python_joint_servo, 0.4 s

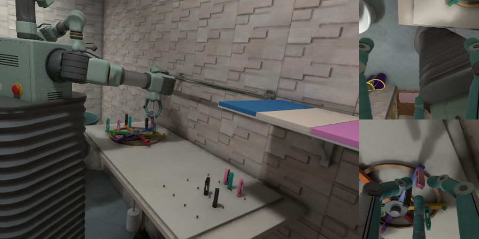R joints 80 39 -77 82 -140 120 -82, 566 -267 943, -2 -3 -100, -13 -99 3, 30, tips 0 -21 146, 20 11 146, -21 12 146. L joints 107 20 -68 121 -110 132 -31, 326 54 1166, 0 0 -100, 0 -100 0, 142, tips 0 82 147, 71 -41 147, -71 -41 147. Torso joints 383. Base. Camera -642 -867 1279, 91 33 -25, 36 -93 10
right.servo_j([1.392, 0.677, -1.340, 1.432, -2.451, 2.097, -1.428])
right.gripper.move(0.030)
right.move_thumb(0.000, -0.021, 0.146)
right.move_index(0.020, 0.011, 0.146)
right.move_middle(-0.021, 0.012, 0.146)
left.servo_j([1.867, 0.351, -1.188, 2.105, -1.912, 2.300, -0.538])
left.gripper.move(0.142)
left.move_thumb(0.000, 0.082, 0.147)
left.move_index(0.071, -0.041, 0.147)
left.move_middle(-0.071, -0.041, 0.147)
torso.move(0.383)
base.move(0.000, 0.000, 0.000)

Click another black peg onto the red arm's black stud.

right.servo_j([1.380, 0.910, -1.291, 1.694, -2.455, 2.211, -1.263])
right.gripper.move(0.032)
right.move_thumb(0.000, -0.024, 0.146)
right.move_index(0.020, 0.012, 0.147)
left.servo_j([1.868, 0.351, -1.188, 2.104, -1.912, 2.300, -0.539])
